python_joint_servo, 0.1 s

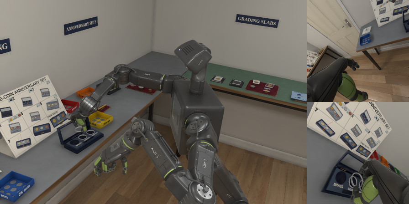R joints 95 25 -104 86 -117 99 -70, 555 -180 96, -10 -9 -99, 64 -77 1, 25, tips 16 20 107, 17 74 108, 6 45 63, -10 43 56, -22 42 51. L joints 59 76 -38 138 70 -90 55, 382 280 202, -1 0 -100, -100 0 1, 77, tips 15 -1 125, 24 -93 125, 6 -93 125, -10 -40 66, -22 -39 60. Torso joints 420. Base. Camera 368 1174 944, -12 -89 -45, -99 10 6
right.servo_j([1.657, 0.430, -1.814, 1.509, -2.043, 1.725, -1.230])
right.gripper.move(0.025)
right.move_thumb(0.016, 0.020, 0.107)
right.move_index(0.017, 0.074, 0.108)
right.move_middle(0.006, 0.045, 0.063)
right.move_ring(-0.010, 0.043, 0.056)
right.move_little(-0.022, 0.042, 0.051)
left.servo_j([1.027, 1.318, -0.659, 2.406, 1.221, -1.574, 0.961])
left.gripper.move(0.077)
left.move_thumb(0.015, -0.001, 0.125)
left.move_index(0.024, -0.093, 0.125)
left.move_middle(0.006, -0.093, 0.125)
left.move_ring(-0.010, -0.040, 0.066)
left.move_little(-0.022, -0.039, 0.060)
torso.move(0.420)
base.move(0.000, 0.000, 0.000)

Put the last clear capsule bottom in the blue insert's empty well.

right.servo_j([1.598, 0.348, -1.819, 1.407, -2.012, 1.779, -1.128])
right.gripper.move(0.009)
right.move_thumb(0.016, 0.023, 0.106)
right.move_index(0.017, 0.069, 0.106)
right.move_ring(-0.010, 0.043, 0.055)
right.move_little(-0.021, 0.041, 0.051)
left.gripper.move(0.076)
left.move_index(0.024, -0.092, 0.125)
left.move_middle(0.006, -0.093, 0.126)
left.move_little(-0.022, -0.039, 0.059)
